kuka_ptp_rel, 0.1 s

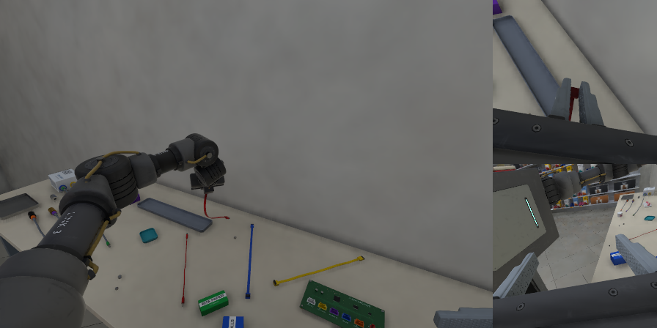R joints 55 36 -30 119 -62 45 -109, 373 -82 306, -47 88 -10, 88 47 2, 110. L joints 96 51 -92 70 -72 -44 -29, 687 609 187, 48 60 -64, 78 -63 0, 13. Torso joints 685. Base. Camera 127 51 598, 77 51 -38, 55 -83 0

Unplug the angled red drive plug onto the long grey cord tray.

L: PTP_REL {A1 -1.14, A2 -0.67, A3 -0.48, A4 -4.31, A5 1.60, A6 -0.51, A7 -0.12}
L: GRIP(0.0)
